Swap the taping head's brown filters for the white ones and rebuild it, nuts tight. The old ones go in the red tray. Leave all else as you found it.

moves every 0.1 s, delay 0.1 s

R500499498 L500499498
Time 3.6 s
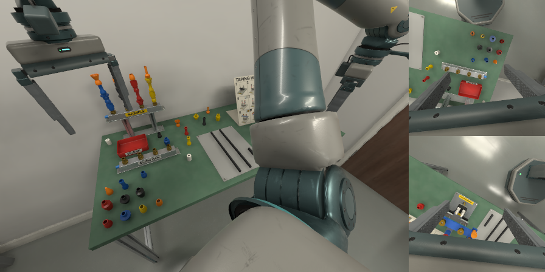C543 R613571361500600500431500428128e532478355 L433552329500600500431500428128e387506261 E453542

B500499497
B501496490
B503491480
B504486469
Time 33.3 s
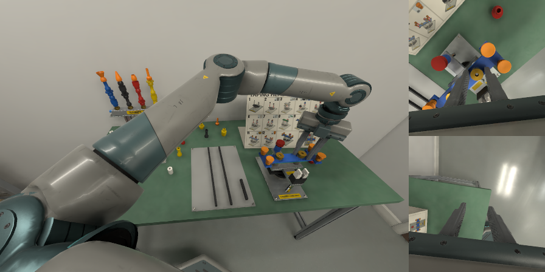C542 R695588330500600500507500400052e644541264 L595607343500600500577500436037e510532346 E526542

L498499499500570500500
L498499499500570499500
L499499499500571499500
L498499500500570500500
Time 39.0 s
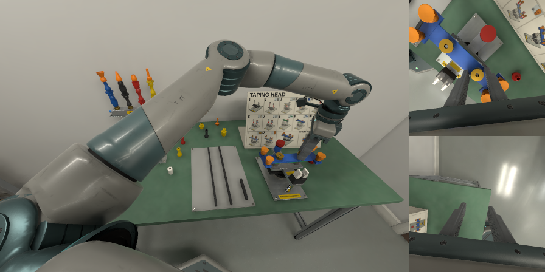C542 R695588330500600500507500400052e644541264 L595607343500600500562500578037e510525343 E526542

L499499499501570500500
L498500500501570500500
L498499499501570500500
L498498499500570500500
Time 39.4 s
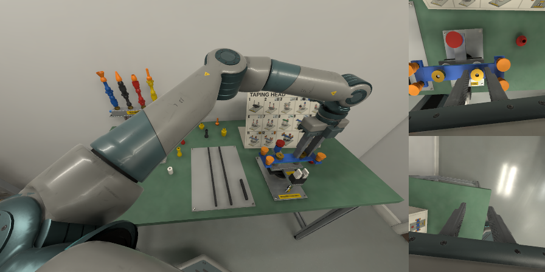C542 R695588330500600500507500400052e644541264 L595607343500600501600500506037e510529344 E526542

L498499499500571500500
L498499499500571500500
L499499500500570500500
L499499500500570500500
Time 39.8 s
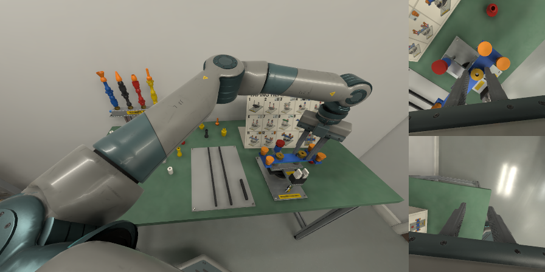C542 R695588330500600500507500400052e644541264 L595607343500600500570500428037e510532346 E526542

L499500500500570500500
L498499499500570500500
L498499499500570500500
L498499499500570500500
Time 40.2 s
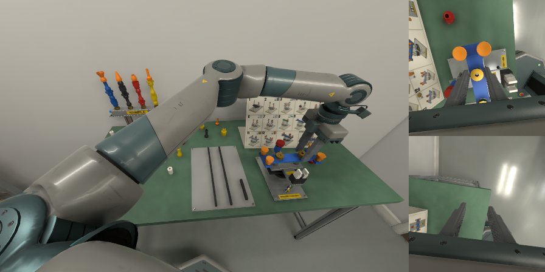C542 R695588330500600500507500400052e644541264 L595607343500600501492501400037e510535346 E526542

L499499499500570500500
L498499500500570500500
L498499500500571500500
L498499500500571500500
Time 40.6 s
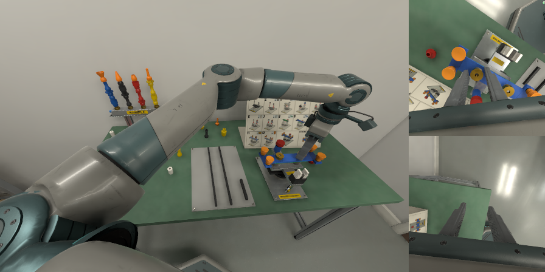C542 R695588330500600500507500400052e644541264 L595607343500600500420500440037e510538347 E526542

L499499499500570500500
L499499499500570500500
L499499499500570500500
L498499499500570500500
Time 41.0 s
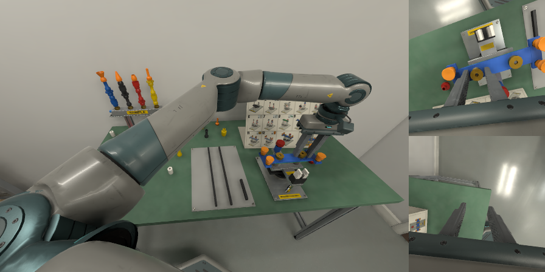C542 R695588330500600500507500400052e644541264 L595607343500600500402500521037e510540347 E526542

L498499500500570500500
L498499499500570500500
L498499499501571500500
L498499499501560500487
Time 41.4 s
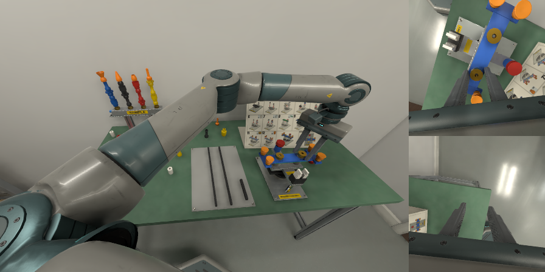C542 R695588330500600500507500400052e644541264 L595607343500600500451500587037e510541347 E526542

L498499499500538500500
L499499500500516500500
hold
L499499500500500500495
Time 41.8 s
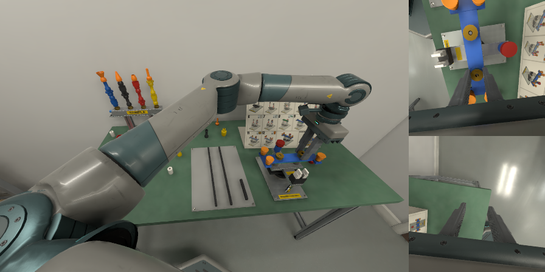C542 R695588330500600500507500400052e644541264 L595607343500600500493500600028e510542347 E526542

hold
hold
L498499500500476500500
L498499500500452500500
L498499500500435500500e502496498
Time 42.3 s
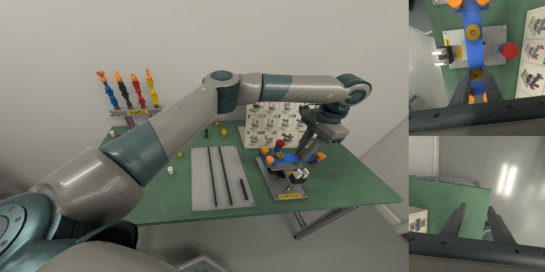C542 R695588330500600500507500400052e644541264 L595607343500600500479500598027e510542347 E526542

L498499500500431500500
L498499500500430500500
L498499500500429500500
L498499500500429500500
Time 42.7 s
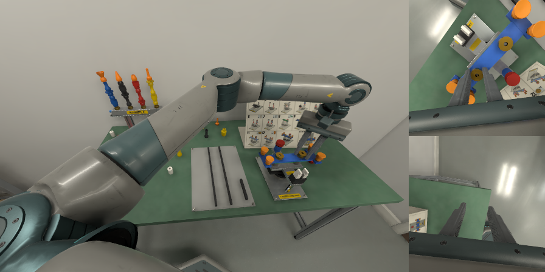C542 R695588330500600500507500400052e644541265 L595607343500600500414500551027e510540347 E526542

L498499500500429500500
L498499500500430500500
L498499500500430500500
L498499500500430500500
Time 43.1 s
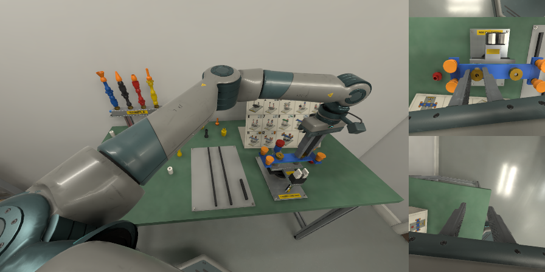C542 R695588330500600500507500400052e644541265 L595607343500600500405500469027e509539347 E526542

L498499500500429500500
L498499500500429500500e504493496
L497499500500429500500
L497499500500430500500
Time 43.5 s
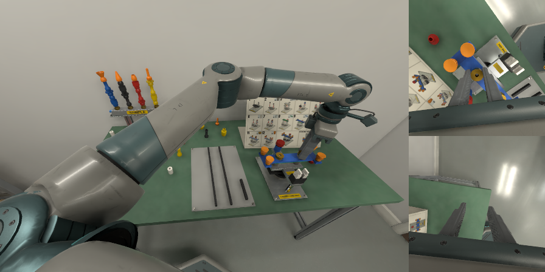C542 R695588330500600500507500400052e644541265 L596606343500600500461500408027e510537347 E526542

L497499500500430500500
L497499500500430500500
L497499499500429500500
L497499499500429500500
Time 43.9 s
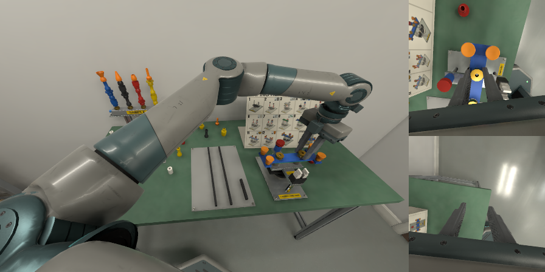C542 R695587330500600500507500400052e644541265 L595606343500600500544500410027e509533346 E526542

L497499499500429500500
L497499499500430500500
L498499499500430500500
L498499499500430500500
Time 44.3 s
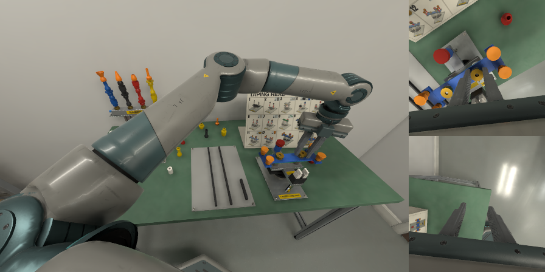C542 R695587330500600500507500400052e644541264 L595606343500600500597500474027e510531345 E526542

L498499499500429500500
L498499499500429500500
L498499499500430500500
L498499499500431500500e504489493
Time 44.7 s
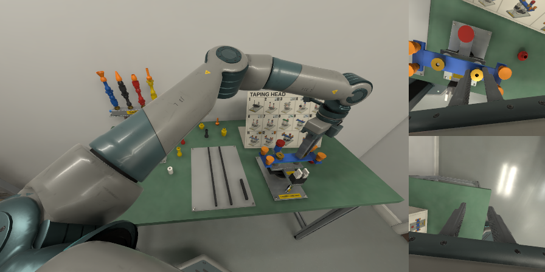C542 R695587330500600500507500400052e644541264 L595606343500600500583500556027e510528344 E526542

L498499499500447500500
L498499499500469500510
hold
hold
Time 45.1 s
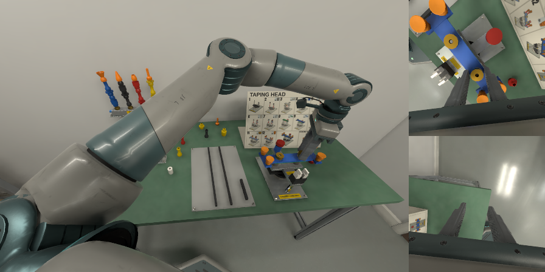C542 R695588330500600500507500400052e644541265 L595606343500600500539500592037e511524342 E526542

hold
L498498500500501500500
L499498500500518500500
L499499499500541499500
L499499499500561499500
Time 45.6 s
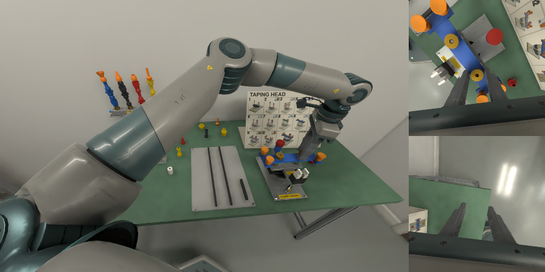C542 R695588330500600500507500400052e644541264 L595606343499600500543500590037e511524342 E526542

L498499499500569500500
L498499500501571500500
L498499499501571500500
L498499499500572500500
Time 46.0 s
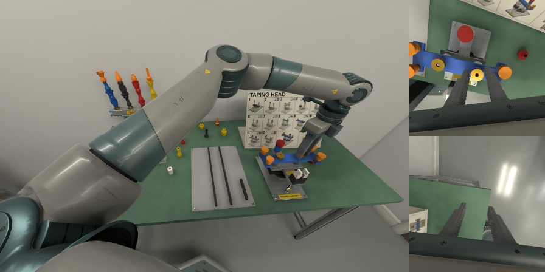C542 R695588330500600500507500400052e644541264 L595606343500600500594500535037e510528344 E526542

L499499499500572500500
L499500500500572500500
L499499499500572499500
L498499500500572499500
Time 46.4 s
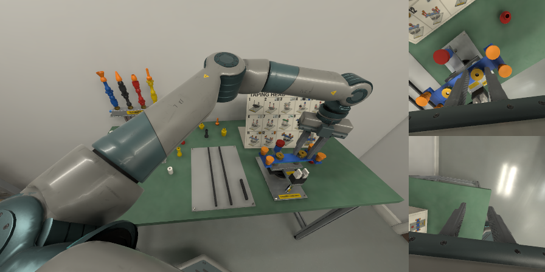C542 R695588330500600500507500400052e644541264 L595606343500600500587500451037e510531345 E526542

L498499499500571500500
L498499500500571500500
L499499499500571500500
L498499499500571500500
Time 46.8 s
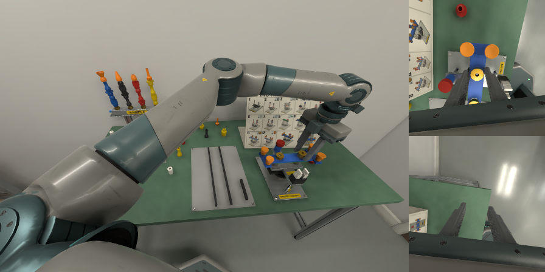C542 R695588330500600500507500400052e644541264 L595606343500600500519500402037e510535346 E526542

L498499499500570500500
L498499499500569500500
L498499500500568500500
L499499500500568500500
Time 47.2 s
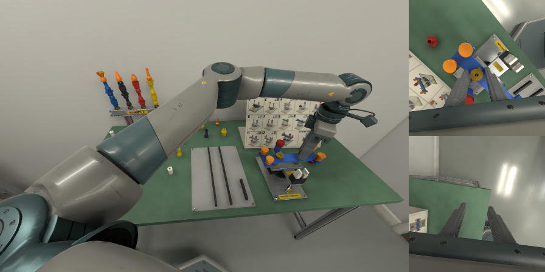C542 R695588330500600500507500400052e644541264 L595606343500600500439500421037e510537347 E526542

L499499499500568500500
L499499499500569500500
L498499499500569500500
L498499499500568500500
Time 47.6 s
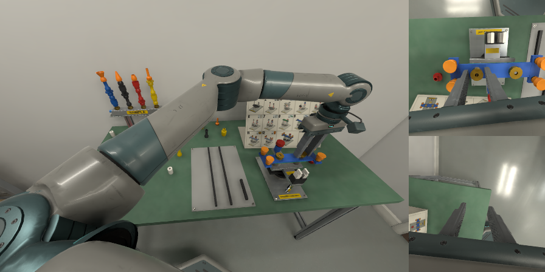C542 R695588330500600500507500400052e644541264 L595606343500600500400500492037e510539347 E526542

L498499500500568500500
L498499500500568499500
L499499500500568499500
L498499499500563500487
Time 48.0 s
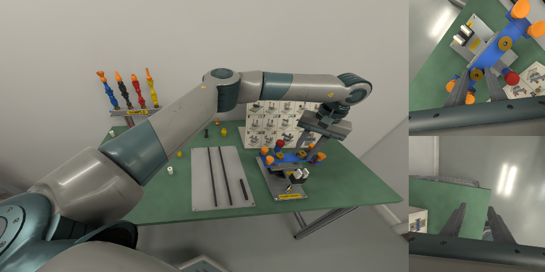C542 R695588330500600500507500400052e644541264 L595606343500600500427500568037e510541347 E526542

L498499499501543500500
L498499500501522500500
hold
L498499500500501500495
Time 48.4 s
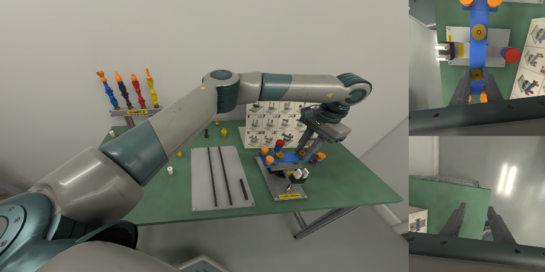C542 R695588330500600500507500400052e644541264 L595606343500600500476500597028e509541347 E526542

hold
hold
L498499500500477500500
L498499500500454500500
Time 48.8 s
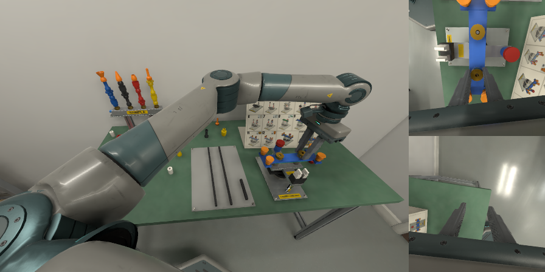C542 R695588330500600500507500400052e644541265 L595606343500600500476500597027e510542347 E526542

L498499500500436500500
L498499500500432500500e504495497
L498499500500431500500
L498499500500431500500
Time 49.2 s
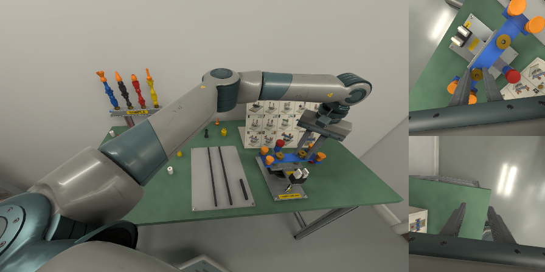C542 R695588330500600500507500400052e644541265 L595606343500600500418500557027e509540347 E526542

L498499500500431500500
L498499500500431500500
L498499500500431500500
L498499500500431500500
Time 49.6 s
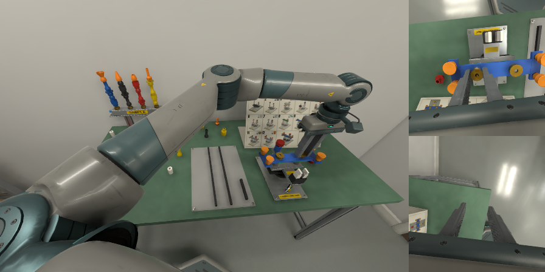C542 R695587330500600500507500400052e644541265 L595606343500600500402500478027e509538347 E526542

L498499500500431500500
L498499500500431500500
L498499500500431500500
L498499500500429500500
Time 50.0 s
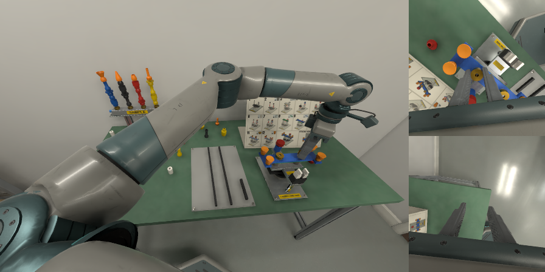C542 R695587330500600500507500400052e644541265 L596606343500600500450500413027e510537347 E526542

L498499500500428500500
L498499500500428499500e502492497
L498499499500428499500
L498499499500428500500
